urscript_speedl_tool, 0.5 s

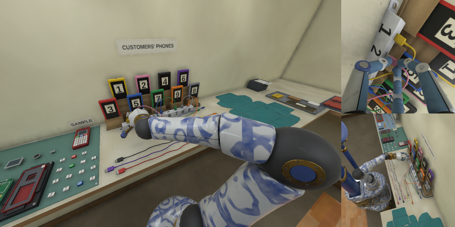R -177 342 477, -41 40 82, -19 -92 35, 10, tips 0 -23 146, 8 2 145, -8 3 146. Base. Head -26 35. Camera 417, 0 57 82, 100 0 0

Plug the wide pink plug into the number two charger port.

speedl(in_tool([0.000, -0.006, 0.009, -0.02, -0.01, 0.01]), a=5)
rq_move(255)
set_thumb([0.000, 0.000, 0.000])
set_index([0.000, 0.000, 0.000])
set_middle([0.000, 0.000, 0.000])
set_base([0.000, 0.000, 0.000])
set_head([0.00, 0.00])
